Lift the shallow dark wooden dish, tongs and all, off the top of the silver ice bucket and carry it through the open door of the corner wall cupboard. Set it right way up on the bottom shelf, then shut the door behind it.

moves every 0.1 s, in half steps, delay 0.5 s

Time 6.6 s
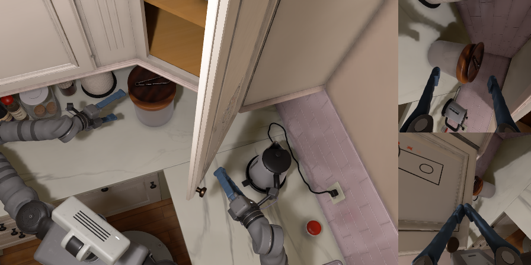C567 R531780338454531583557582501000e581830244 L440843426561547564533412534124e318828377

L540534535495500506500
L544538540495500506460
L543538538496500505482e545500534
L535534531
L529530526498500501500
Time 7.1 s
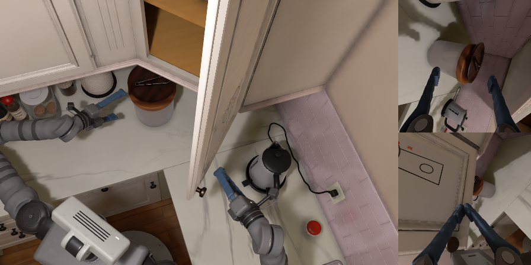C567 R531780338454531583557582501000e581830244 L441844427561547563533412534124e319829378

L525528524
L523526521
L519524519
L515518514
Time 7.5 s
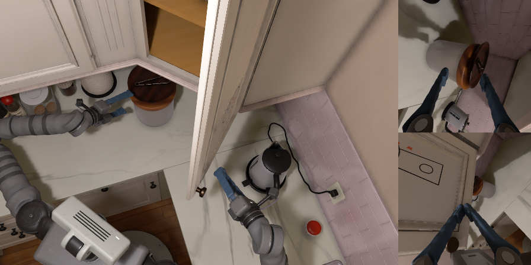C567 R531780338454531583557582501000e581830244 L447850433560551562536414537083e326829384

L505512506
L496506495
L483502483
L476502473
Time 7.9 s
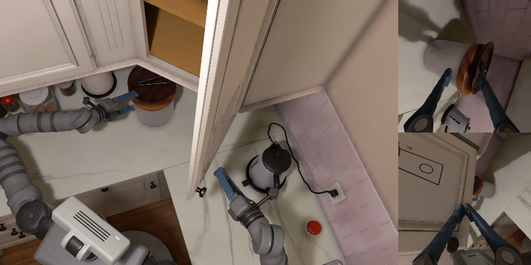C567 R531780338454531583557582501000e581830244 L451854437559552561536415538066e331830387

L469502468
L468502466
L470502470
L475502476
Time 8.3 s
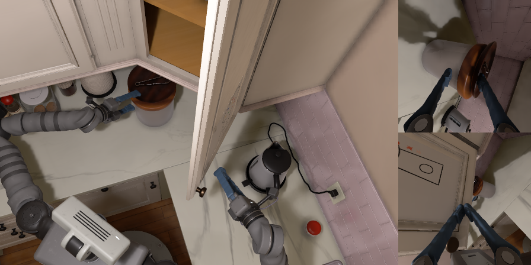C567 R531780338454531583557582501000e581830244 L453857439559552561536415538066e332831388

L484502485
hold
hold
hold
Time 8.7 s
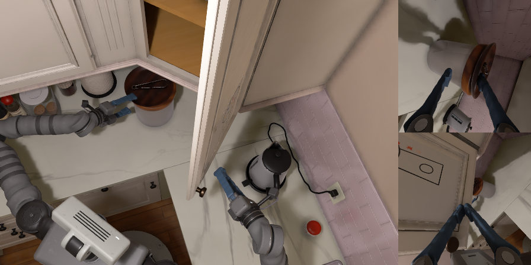C567 R531780338454531583557582501000e581830244 L449857434560552561536414537067e327832385

L509492506498500501473
L517484513498500501460
L526476518500500500460
L527474520500500500460
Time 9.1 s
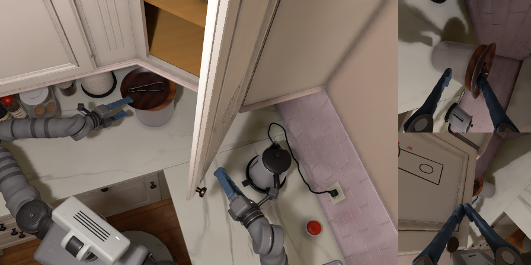C567 R531780338454531583557582501000e581830244 L446857431560552561536414537067e324832382

L519480513500500500469
hold
hold
L501498502502500499485
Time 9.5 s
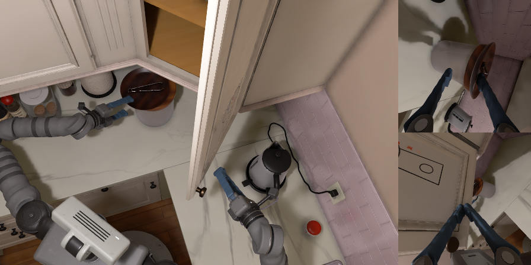C567 R531780338454531583557582501000e581830244 L447856432559552561536415538065e325831383

hold
L500500500
hold
L499498498
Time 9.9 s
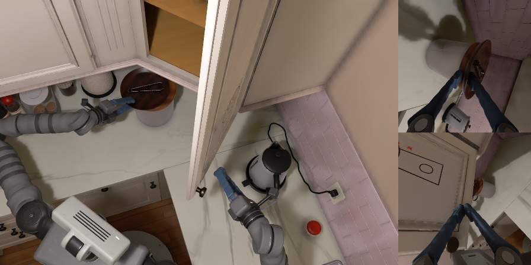C567 R531780338454531583557582501000e581830244 L450853434559553561536415538015e329830386

L494490495
L490478490
L486468488
L488466487
L490474490
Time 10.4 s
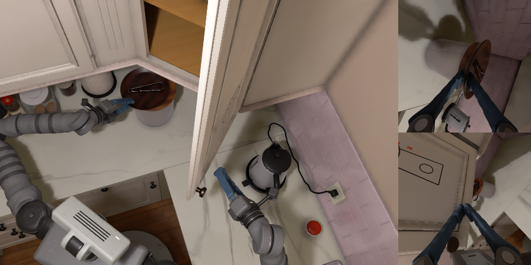C567 R531780338454531583557582501000e581830244 L450853434559552561536415538004e329830386

hold
hold
hold
hold
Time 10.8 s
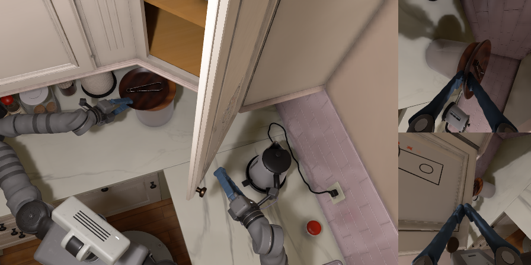C567 R531780338454531583557582501000e581830244 L449850433559553561536415538004e328829385

L514496495
L529494489
L556492479502502499500
L579490470e572478541
L602488460
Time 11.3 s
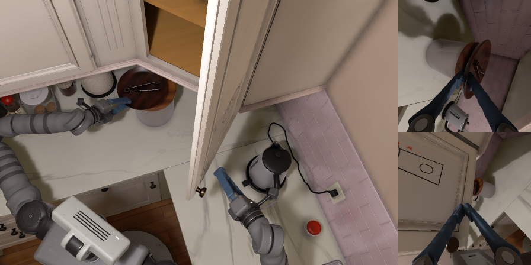C567 R531780338454531583557582501000e581830244 L448847432559552561536415538004e327828384

L619484453502504499500
L629482446
L631478439500504497500
L626472428500504497500
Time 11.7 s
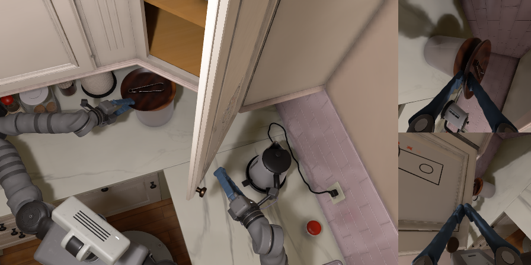C567 R531780338454531583557582501000e581830244 L453846430559552561536415538004e331827387

L618466417500504497500
L598458404
L576452390500504497500
L537442381
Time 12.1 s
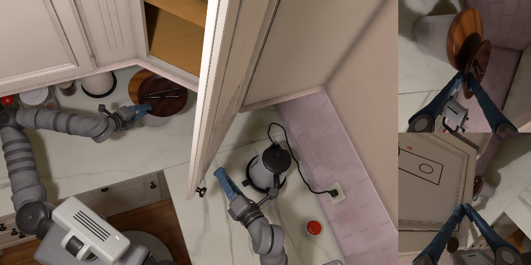C567 R531780338454531583557582501000e581830244 L472844422560553560537415537004e348822395

L503434379
L476424382500500500500
L460416391
L456400406500496500500
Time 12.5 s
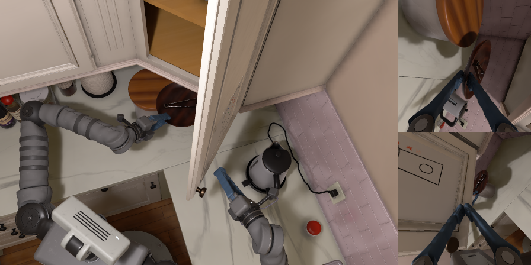C567 R531780338454531583557582501000e581830244 L490839409561553559537415537004e370815400

L455388421502492499500
L461374439502488499500
L464364454502486499500
L469356471502484499500
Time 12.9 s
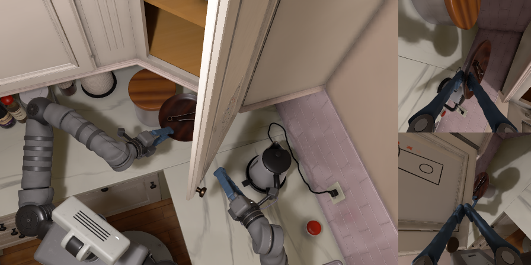C567 R531780338454531583557582501000e581830244 L491828390562552559537415537004e380803397

L476354488502484499500
L491358514502482499500
L508368541500482497500
L529390573502484496500
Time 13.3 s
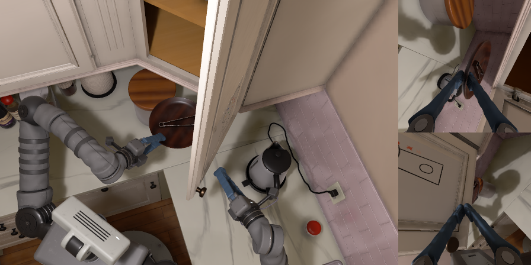C567 R531780338454531583557582501000e581830244 L484811377559553561536415539004e381788390

L546414597503486498500e540484483
L559444615503488498500e552502500
L566466625503490498500e560514508
L571484629503490498500e564522513
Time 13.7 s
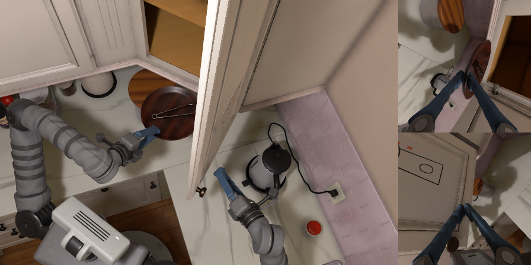C567 R531780338454531583557582501000e581830244 L481788376553553566532416543004e379773379

L571494631503492498500e568526515
L573498630503492498500e574530513
L574500629503492498500e580530508
L574500629503492498500e588532502
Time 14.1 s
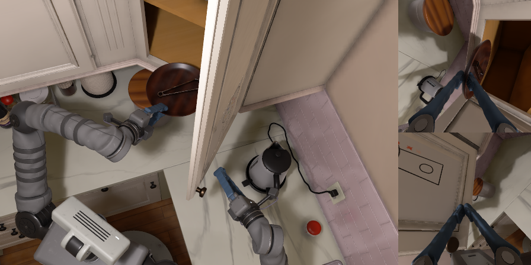C567 R531780338454531583557582501000e581830244 L487775389548554570529416545004e384769375

L573502627503492498500e595532495
L568508621503492498500e597534491
L563512610e594536486
L551522591503496498500
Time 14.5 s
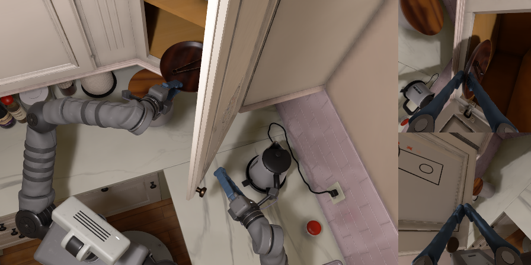C567 R531780338454531583557582501000e581830244 L500773412544554572526416547004e395772377

L542532571502498499500
L529536550498498501500
L520538535
L513532521497500502500
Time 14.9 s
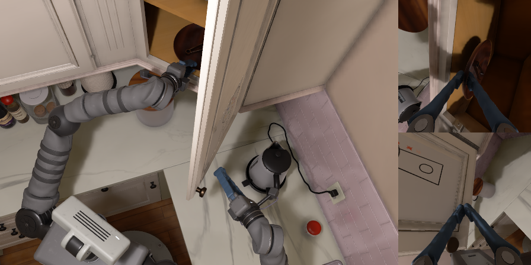C567 R531780338454531583557582501000e581830244 L511773432540554574524416549004e410777377

L507526510497500502500
hold
hold
hold
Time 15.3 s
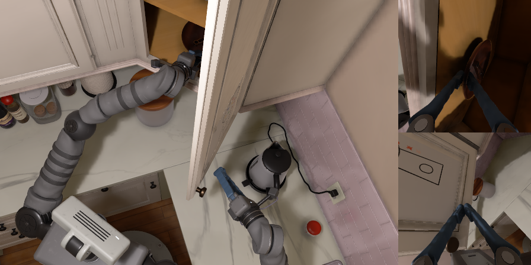C567 R531780338454531583557582501000e581830244 L517778443539555574524417550004e421782375

hold
L500502500498498501510
L499498498498498501518
L496492495
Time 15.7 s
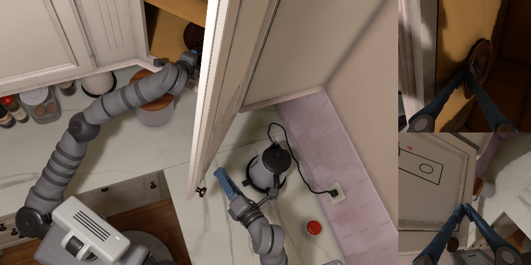C567 R531780338454531583557582501000e581830244 L519782445538557573525418551004e424784375

L495486489
L493488483
L491490477
L484478465500500500500
L475466452
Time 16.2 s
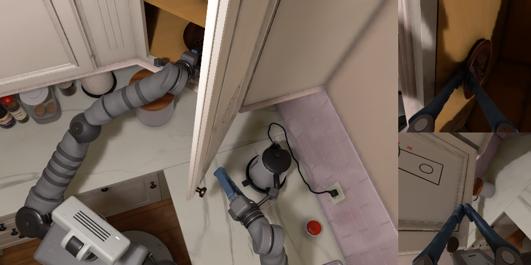C567 R531780338454531583557582501000e581830244 L519781445537558573525418552006e425784374

L464460437
L457464427498500501500
L443474415494500502500
L428486404491500504500e420464506
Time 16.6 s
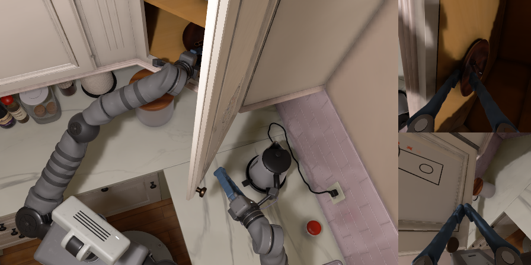C567 R531780338454531583557582501000e581830244 L517779443537558573525418552024e424782373

L410500400489500505500
L397508399488500507540
L386516408486500508540
L376520417486500508540
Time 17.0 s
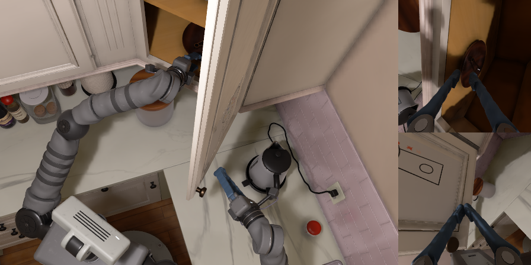C567 R531780338454531583557582501000e581830244 L512773433537557573525418551024e417777373

L368524430486500508540
L360526444486500508530
L357526456486500508500e381508507
L355528464484500509500e380516505
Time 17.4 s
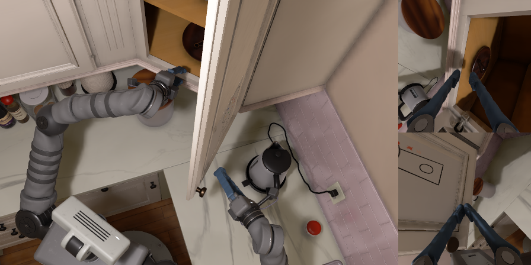C567 R531780338454531583557582501000e581830244 L498772417536561570527421555024e402772375

L354528470486500508500e381520503
L356530472486500508500e380524495
L362528474489500508500e387526491
L375526477489500508500
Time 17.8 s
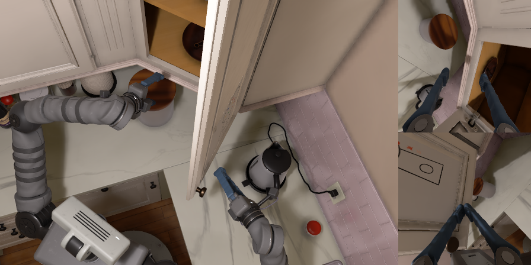C567 R531780338454531583557582501000e581830244 L477776406534567566529426560080e383769376

L400520481490500507500
L426514487
L457508492495498504500
L479504495497498502500
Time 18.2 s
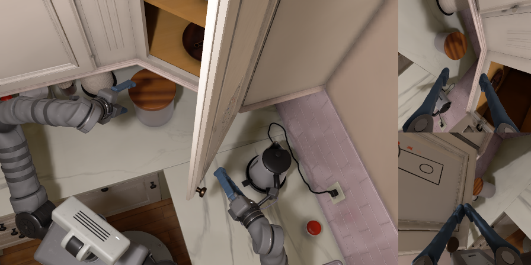C567 R531780338454531583557582501000e581830244 L457780402532572562532430564080e364772377

hold
L498502501498500501500
L500500500
hold
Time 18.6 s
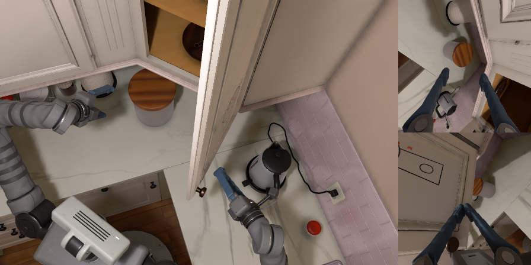C567 R531780338454531583557582501000e581830244 L439783398530575559534434567080e349776375

R494500502
R485502506
R472504513
R464506519500502500500
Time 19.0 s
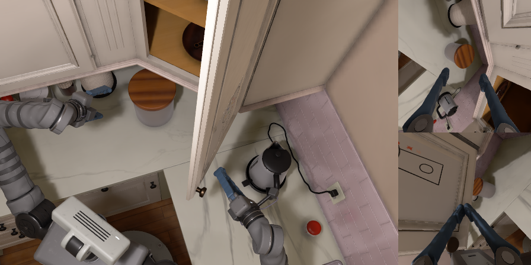C567 R531780338454531583557582501000e581830244 L436784398529576558534436568080e347777374

R455506523500504500500
R444504526501508502500
R433502534501512502500
R419502544500514500500
R410500556500518500500
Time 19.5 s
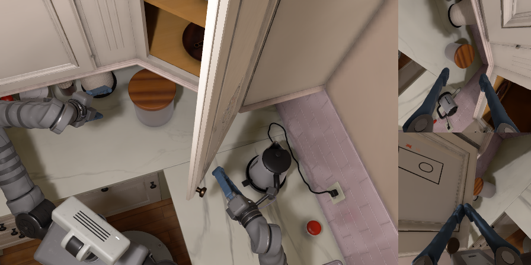C567 R529780339454531583557582501000e582830246 L436784398529577557534436568080e347777374

R402500569500520500500
R400498580500522500500
R401498589500524500500
R409498599503524500500
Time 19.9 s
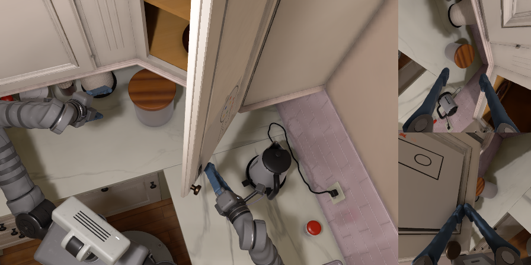C567 R523781342456531584557582499000e582829253 L437784398529577558534436568080e347777374

R416500606503524500500
R424500612503524500500
R435500619500524500500
R445500624500524500500
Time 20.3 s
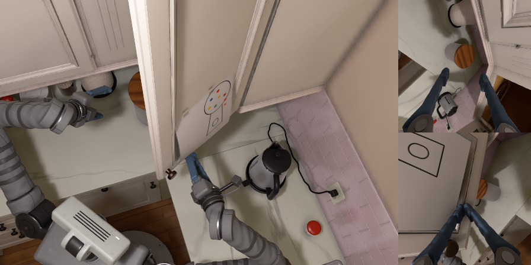C567 R506781353467532589556582492000e581820271 L436784398529577558534436568080e347777374

R455500629500524500500
R468502632500526500500e425462591
R480502636500526500500
R490502633500526500500e432472569
